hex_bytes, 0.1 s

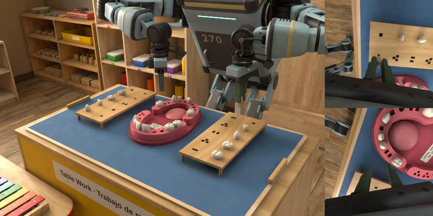R -25 476 1198, -1 100 0, 3 0 -100, 38. L 243 461 1017, 0 100 0, -71 0 -70, 14. Base. Camera 586, -2 43 90, 100 5 0

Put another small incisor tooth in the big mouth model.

6F27997FC800803907A856DB8307EB8018068B7EE0800800800
